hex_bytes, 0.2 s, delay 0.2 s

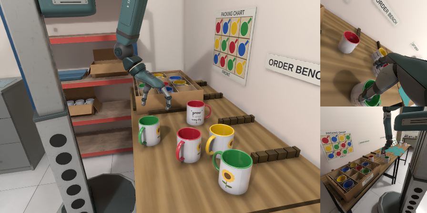R -32 300 696, -2 100 -5, 92 0 -39, 92, tips 15 -7 124, 21 100 125, 4 100 125. Base. Camera 442, -2 41 91, 100 5 0

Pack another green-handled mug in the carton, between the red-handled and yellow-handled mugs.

77A7F68057F87ED8540C1800800800800800800800800800800800800
